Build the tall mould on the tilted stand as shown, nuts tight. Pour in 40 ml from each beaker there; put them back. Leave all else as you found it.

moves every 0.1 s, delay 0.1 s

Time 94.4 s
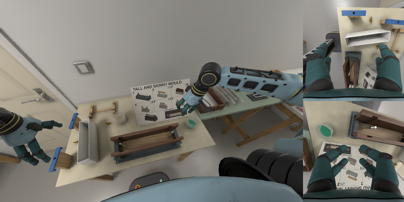C550 R542605325486599500417488446028t519478631i519522631m481522631r481478631e612543281 L397597282500600500477500597112t519566631i519434631m481434631r481566631e369550210 E487550

R532490505503453496500
R531490502503453495500
R530489498504452495500
R529489495504452495500
R528489491504452495500
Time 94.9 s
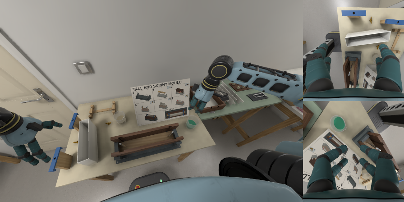C550 R554601326492600498465495406028t519478631i519522631m481522631r481478631e615546276 L397597282500600500477500597112t519566631i519434631m481434631r481566631e369550210 E487550

R526489489503454494500
R523490488503458495500
R520492489503464495500
R513495492502475497500
R508497495
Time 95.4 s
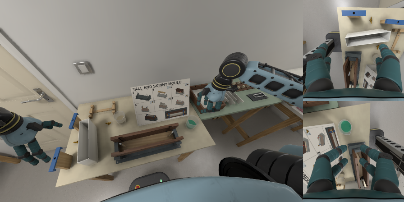C550 R562597322499600500518501402028t519478631i519522631m481522631r481478631e618550269 L397597282500600500477500597112t519566631i519434631m481434631r481566631e369550211 E487550

hold
hold
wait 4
R499500498
hold
hold
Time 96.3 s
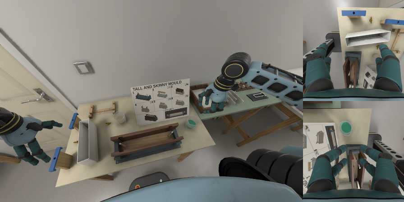C550 R563597322499600500522500403028t519478631i519522631m481522631r481478631e618550268 L397597282500600500477500597112t519566631i519434631m481434631r481566631e369550211 E487550

hold
hold
B497502500
B488509500
B475519499
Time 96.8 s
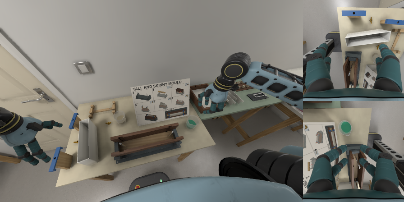C551 R563598321499600500522500403028t519478631i519522631m481522631r481478631e617550266 L397597281499600500477500597112t519566631i519434631m481434631r481566631e368550209 E487550

B463527499
B456533499
B454534500
B457532499
B465526499
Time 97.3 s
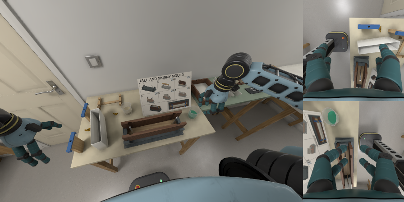C550 R563596322500600501522501403028t519478631i519522631m481522631r481478631e619550271 L397597282500600501477499597112t519566631i519434631m481434631r481566631e370551213 E487550

B477518499
B490508500
hold
hold
R501500501
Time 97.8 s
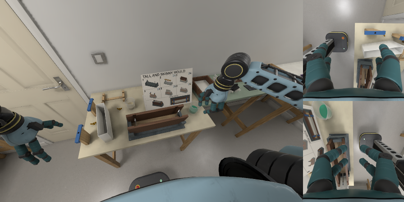C550 R563597322499600500522500403028t519478631i519522631m481522631r481478631e618550269 L397597282500600500477500597112t519566631i519434631m481434631r481566631e369550211 E487550

hold
hold
hold
hold
hold
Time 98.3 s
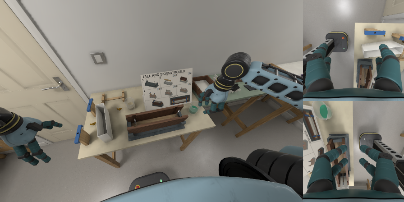C550 R563597322499600500522501403028t519478631i519522631m481522631r481478631e618550269 L397597282500600500477500597112t519566631i519434631m481434631r481566631e370550211 E487550

hold
hold
hold
hold
hold
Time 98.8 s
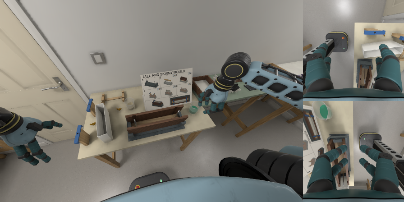C550 R563597322499600500522500403028t519478631i519522631m481522631r481478631e618550268 L397597282500600500477500597112t519566631i519434631m481434631r481566631e369550211 E487550

L498507505500509500500t500494500i500506500m500506500r500494500
L496515511500519500500t500488500i500512500m500512500r500488500
L492524518500530500500t500488500i500512500m500512500r500488500
L490529522500538500500t500489500i500511500m500511500r500489500
L489533524501543500500t500489500i500511500m500511500r500489500
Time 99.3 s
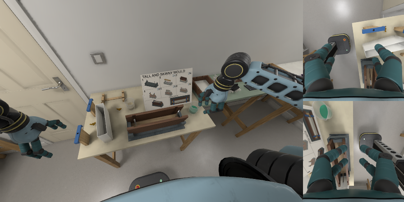C550 R563597322499600500522500403028t519478631i519522631m481522631r481478631e618550268 L395603286500600499502501600091t519553631i519446631m481446631r481554631e369548215 E487550

L489535526501545500500t500489500i500511500m500511500r500489500
L489536526501546500500t500489500i500511500m500511500r500489500e499496527
L489536527501546500500t500489500i500511500m500511500r500489500
L489536526501546500500t500489500i500511500m500511500r500489500
L489535527501546500500t500489500i500511500m500511500r500489500
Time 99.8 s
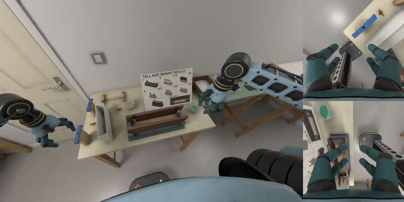C550 R563597322499600500522500403028t519478631i519522631m481522631r481478631e618550268 L391615296500600499554501584062t519538631i519460631m481460631r481540631e369545223 E487550

L489535527502546500500t500490500i500512500m500512500r500488500
L489535526502546500500t500495500i500506500m500506500r500494500
L490532524501542500500t500496500i500505500m500505500r500495500
L491528520501536500500t500497499i500504499m500504499r500496499
L494518513501524500500t500493499i500510498m500510498r500490498
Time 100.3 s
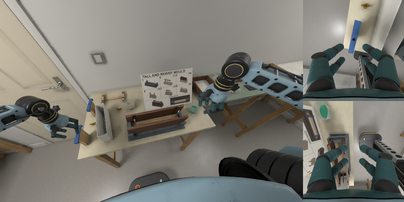C550 R563597321499600500522500403028t519478631i519522631m481522631r481478631e618550268 L387629306500600499592500540040t519527631i519471632m481471632r481529632e370546235 E487550

L497510507t500497499i500504499m500504499r500496499
Lt500501500i500501500m500501500r500499500
L500501500501502500500
L500500499i500498501m500498501r500502501
hold
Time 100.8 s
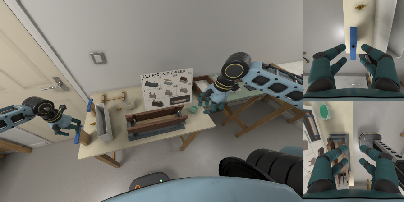C550 R563597321499600500522500403028t519478631i519522631m481522631r481478631e618550268 L386632309500600500597500524034t519525631i519475631m481475631r481525631e371547240 E487550

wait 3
L499499499
hold
L499500499
hold
hold
L500510498
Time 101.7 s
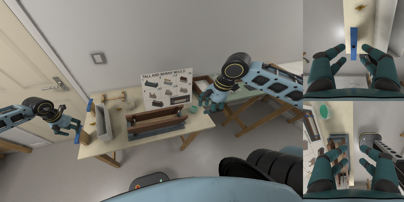C550 R563597321499600500522500403028t519478631i519522631m481522631r481478631e618550268 L385633309500600500597500524035t519526631i519474631m481474631r481526631e371547240 E487550

L500520498
L500528498
L500531499
L500529499
L501524499
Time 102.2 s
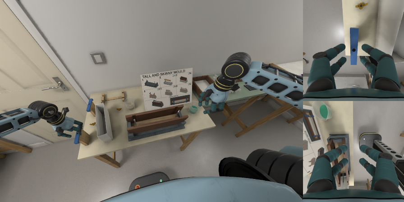C550 R563597321499600500522500403028t519478631i519522631m481522631r481478631e618550268 L385641309501600499597500524035t519526631i519474631m481474631r481526631e372550243 E487550

L501516498
hold
L500503498
hold
hold
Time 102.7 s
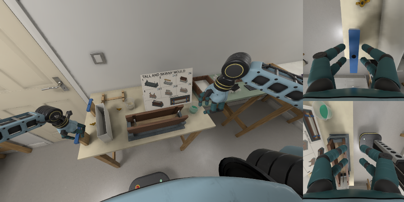C550 R563597321499600500522500403028t519478631i519522631m481522631r481478631e618550268 L386646308500600500597500524035t519526631i519474631m481474631r481526631e373551244 E487550

Lt500496501i500506500m500506500r500494500
hold
Lt500495500
Lt500494500i500506500m500506500r500494500
Lt500494500i500506500m500506500r500494500
Lt500494500m500506500
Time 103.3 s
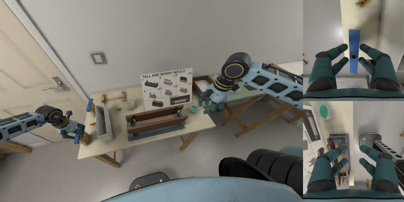C550 R563597321499600500522500403028t519478631i519522631m481522631r481478631e618550268 L386646309500600500597500524024t519521631i519480631m481480631r481520631e373551244 E487550

Lt500494500i500506500m500506500r500494500
Lt500496498i500505498m500505498r500495498
Lt500491496i500514494m500513494r500487494
Lt500486494i500522490m500522490r500479490
Lt500485494i500523489m500523489r500477489
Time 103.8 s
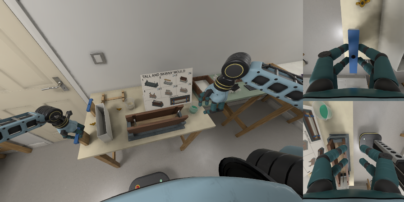C550 R563597321499600500522500403028t519478631i519522631m481522631r481478631e618550268 L385646309500600500597500524015t519516631i519484631m481484631r481516631e373551244 E487550

hold
Lt500486494
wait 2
L500494499
L500489499
L500483499
L500479499
L501476499
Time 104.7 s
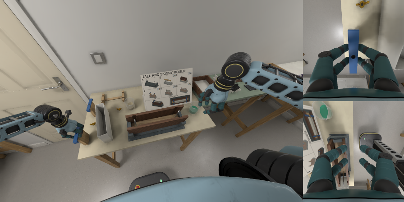C550 R563597321499600500522500403028t519478631i519522631m481522631r481478631e618550268 L385644309500600500597500524014t519515631i519485631m481485631r481515631e372551243 E487550

L501476499
L501482499
hold
hold
L500498499
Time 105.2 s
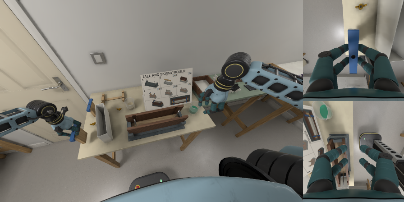C550 R563597321499600500522500403028t519478631i519522631m481522631r481478631e618550268 L386636309500600500597500524014t519515631i519485631m481485631r481515631e371549241 E487550

hold
hold
L500488499
L500474499
L500456499
L501442499
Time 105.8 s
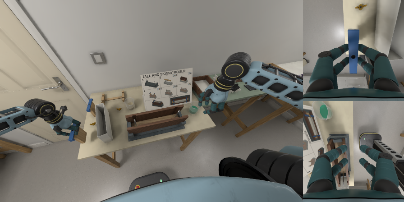C550 R563597321499600500522500403028t519478631i519522631m481522631r481478631e618550268 L386634309500600500597500524014t519515631i519485631m481485631r481515631e371548239 E487550

L501431499
L502426499e499482489
L506424499500500501500e501479494
L513427500
L530438501501501501500
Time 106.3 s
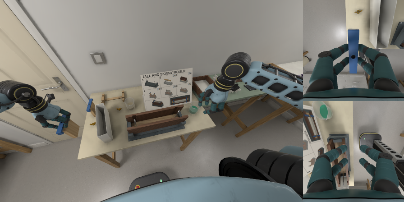C550 R563597321499600500522500403028t519478631i519522631m481522631r481478631e618550268 L386609309500600501597500524014t519515631i519485631m481485631r481515631e370543234 E487550

L548452502502501501500
L563470503503501501500
L572484503504500501500
L576493503504500501500
L578497503504500500500e517482536
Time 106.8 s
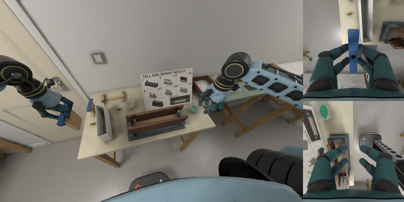C550 R563597321499600500522500403028t519478631i519522631m481522631r481478631e618550268 L403591310498600504597501523014t519515631i519485631m481485631r481515631e372536238 E487550

L578499503504500500500
L579500503504500500500
L579500503505501500500
L579500503505501500500
L579500503505501500500e542483547
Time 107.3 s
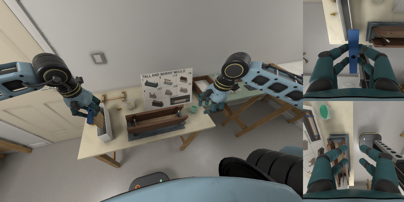C550 R563597321500600500522500403028t519478631i519522631m481522631r481478631e618550268 L432591312496599509597502523014t519515631i519485631m481485631r481515631e380529253 E487550

L578500503505500500500
L577500503505500500500
L573501503505500500500
L559507503504501500500
L542513503
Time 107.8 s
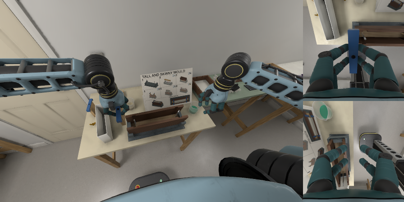C550 R563597321499600500522500403028t519478631i519522631m481522631r481478631e617550268 L464591314494599516597502523014t519515631i519485631m481485631r481515631e401523273 E487550

L524512502
hold
hold
L501501498
hold
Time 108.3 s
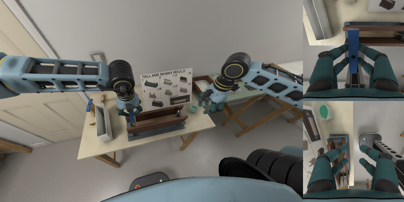C550 R562597321499600500522500403028t519478631i519522631m481522631r481478631e617550268 L472595315494598517597502522014t519515631i519485631m481485631r481515631e406524276 E487550

hold
L500501499
L499502499501499500500
L499503499t500487495i500523489m500523489
L499504499
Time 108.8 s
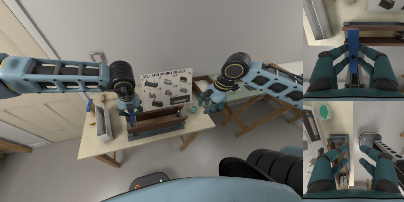C550 R563597321499600500522500403028t519478631i519522631m481522631r481478631e617550268 L473595315495598518597501522014t519515631i519485631m481485631r481515631e406525277 E487550

L499504499
L499505499500500501500
L499505499
L498505500
L498505500
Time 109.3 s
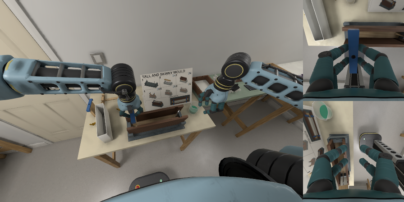C550 R563597321499600500522500403028t519478631i519522631m481522631r481478631e617550268 L473597316494598518597502523014t519515631i519485631m481485631r481515631e407525277 E487550

L498505500
L499506499
L499505499
hold
L499502499
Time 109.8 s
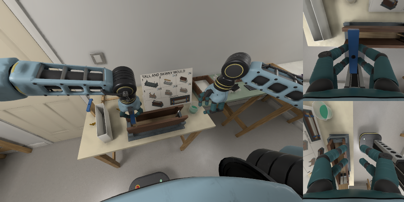C550 R563597321499600500522500403028t519478631i519522631m481522631r481478631e617550268 L473600316494598518597502523014t519515631i519485631m481485631r481515631e407526278 E487550

hold
hold
hold
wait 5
L497500497501500499500
L496502496502501498500
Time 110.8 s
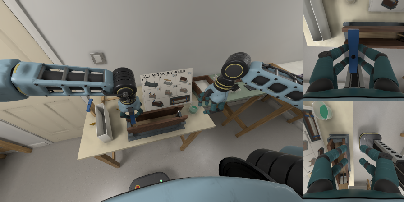C550 R563597321499600500522500403028t519478631i519522631m481522631r481478631e617550268 L472600316494598518597502523014t519515631i519485631m481485631r481515631e407527278 E487550

L495504494503501497500
L495505494503501498500
L496505495
L497505497501500499500
L498505498
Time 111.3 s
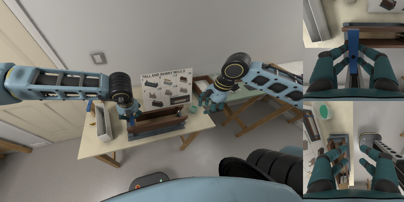C550 R563597321499600500522500403028t519478631i519522631m481522631r481478631e617550268 L471602315497598521598499522014t519515631i519485631m481485631r481515631e404527277 E487550

L499505499e500499500
L499505499
L499505499
hold
hold
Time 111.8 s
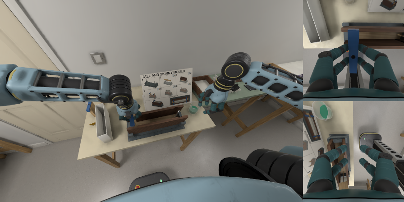C550 R563597321499600500522500403028t519478631i519522631m481522631r481478631e617550268 L471604315497598522597498522014t519515631i519485631m481485631r481515631e405527277 E487550

hold
hold
L500502500499500501500
L501505503497499502500
L502507505496499503500
L502509506495499503500
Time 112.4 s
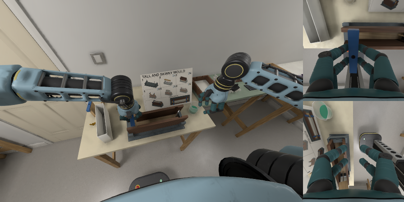C550 R563597321499600500522500403028t519478631i519522631m481522631r481478631e617550268 L471605316496598520597500523014t519515631i519485631m481485631r481515631e405528278 E487550

L501515505
L499524505
L498531505
L497536505
L497536505
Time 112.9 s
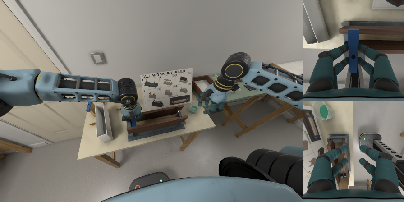C550 R563597321499600500522500403028t519478631i519522631m481522631r481478631e617550268 L472614319493598516597503523014t519515631i519485631m481485631r481515631e409532281 E487550

L498535505t500488495i500524488m500523488
L498530504
L498526503
L498520502
L498516501
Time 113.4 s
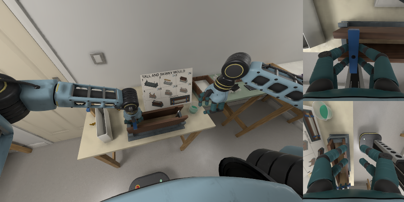C550 R563597321499600500522500403028t519478631i519522631m481522631r481478631e617550268 L471627321493598516597503523014t519515631i519485631m481485631r481515631e411540283 E487550

L498512501
L498510501
L499509500
L499508500
hold
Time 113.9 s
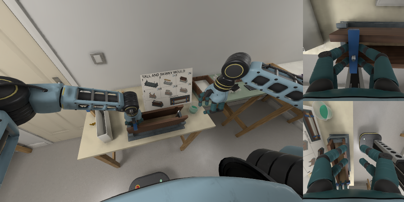C550 R563597321499600500522500403028t519478631i519522631m481522631r481478631e617550268 L471631322493598516597503523014t519515631i519485631m481485631r481515631e412542284 E487550

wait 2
Lt500490497i500518492m500518492r500483493
Lt500497499i500506498m500506498r500494498
Lt500501500i500499500m500499500r500501500
Lt500503500i500497500m500497500r500503500
Lt500505500i500495500m500495500r500505500
Lt500508500i500492500m500492500r500508500
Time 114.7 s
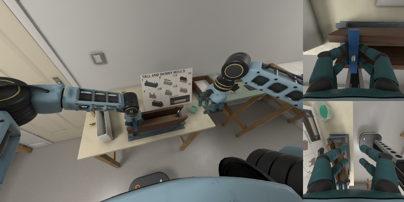C550 R563597321499600500522500403028t519478631i519522631m481522631r481478631e617550268 L471632322493598516597503523018t519517631i519483631m481483631r481517631e412543284 E487550

Lt500506500m500494500r500506500
Lt500503500i500496500
Lr500501500
hold
hold
L499490497
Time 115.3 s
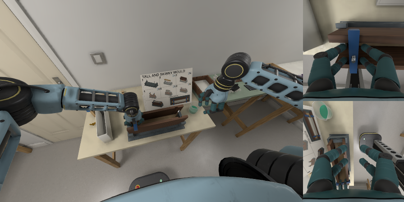C550 R563597321499600500522500403028t519478631i519522631m481522631r481478631e617550268 L471632322493598516597503523032t519524631i519476631m481476631r481524631e412543284 E487550

L500478494
L501463492
L501454490e495473493
L501454491e495473492
L501459493e496478493
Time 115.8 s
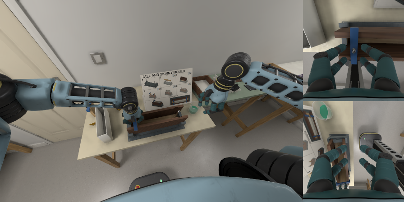C550 R563597321499600500522500403028t519478631i519522631m481522631r481478631e617550268 L471621320494598517597502523032t519524631i519476631m481476631r481524631e411538283 E487550

L500472496
hold
hold
hold
L499499498
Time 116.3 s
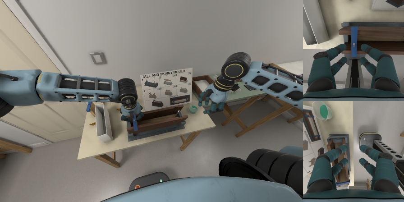C550 R563597321499600500522500403028t519478631i519522631m481522631r481478631e617550268 L471613319493598516597503523032t519524631i519476631m481476631r481524631e409532281 E487550

hold
B501500500
B507502500
B518506500
B531511500
B540514500
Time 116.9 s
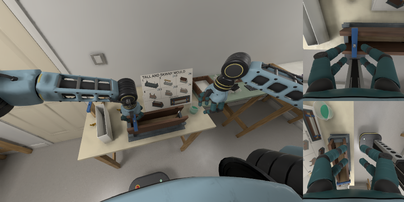C550 R562597322499600501522501403028t519478631i519522631m481522631r481478631e616550270 L471612320493598517597503523032t519524631i519476631m481476631r481524631e408532283 E487550

B545515500
B545515500
B541514500
B532511500
B519506500
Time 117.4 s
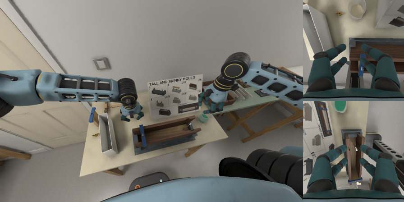C551 R563597321500600500522500403028t519478631i519522631m481522631r481478631e618550266 L472613319494599516597503523032t519524631i519476631m481476631r481524631e410532279 E487550

hold
hold
hold
hold
hold
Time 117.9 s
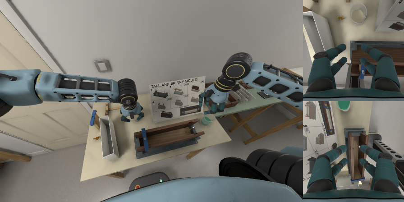C550 R563597321499600501522501403028t519478631i519522631m481522631r481478631e617550268 L471612319493598517597503523032t519524631i519476631m481476631r481524631e409532281 E487550

hold
hold
hold
hold
hold
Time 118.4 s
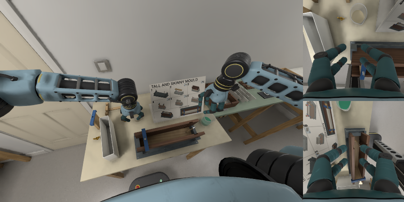C551 R563597321499600500522500403028t519478631i519522631m481522631r481478631e618550267 L471613319493598516597503523032t519524631i519476631m481476631r481524631e409532280 E487550

hold
hold
L489502502500500499500t500502500i500498500m500498500r500502500
L478505504499501498500
L462509507498501497500
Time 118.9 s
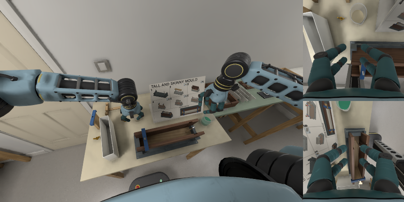C550 R563597321499600500522500403028t519478631i519522631m481522631r481478631e617550268 L471613319493598516597503523032t519524631i519476631m481476631r481524631e409532280 E487550

L449513510497501495500
L437516513497502495500
L431518515497502494500
L428518516497502494500
L427519516497502494500
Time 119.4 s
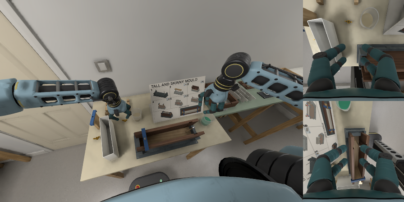C550 R563597321499600500522500403028t519478631i519522631m481522631r481478631e617550268 L453618324500599513598498521036t519526631i519474631m481474631r481526631e395537273 E487550

L427519516497502494500
L426519516497502494500e479517480
L426519516497502494500e485515485
L426518516497502494500e490516490
L429518516497502494500
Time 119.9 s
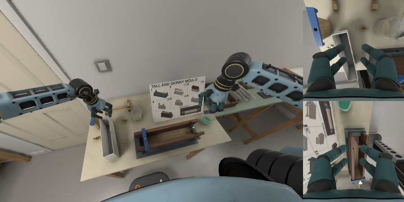C550 R563597321499600500522500403028t519478631i519522631m481522631r481478631e618550268 L422626332510599507598489518036t519526631i519474631m481474631r481526631e384545263 E487550

L434517515497502495500
L444514512498501496500
L456511509499501497500
L472507505
hold
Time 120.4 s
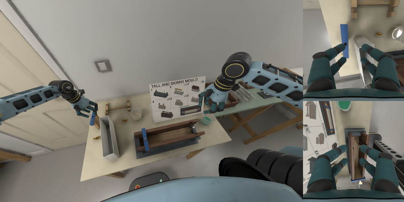C550 R563597321499600500522500403028t519478631i519522631m481522631r481478631e618550268 L400632337517599503597483517036t519526631i519474631m481474631r481526631e384551263 E487550

L495501500500500500500
hold
hold
hold
L500510499
